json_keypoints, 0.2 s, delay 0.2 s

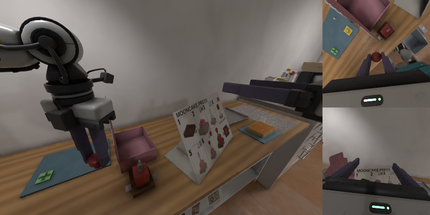R 453 -255 386, 90 43 -7, 43 -90 -4, 128. L 371 153 217, 0 1 -100, -29 -96 -1, 38. Base. Camera 162 -5 458, 91 -5 -42, -6 -100 0
{"right": {"points": [345.4, -306.7, 393.8, 421.5, -188.1, 388.1, 485.1, -321.6, 382.9]}, "left": {"points": [370.9, 151.8, 337.3, 362.9, 125.0, 217.1, 379.5, 180.6, 217.6]}, "base": [0.0, 0.0, 0.000]}

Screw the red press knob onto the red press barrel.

{"right": {"points": [345.2, -306.9, 393.7, 421.3, -188.3, 388.1, 485.0, -321.8, 382.8]}, "left": {"points": [386.1, 76.5, 346.6, 376.1, 53.3, 226.6, 394.8, 100.0, 226.6]}, "base": [-0.1, 0.0, 0.000]}
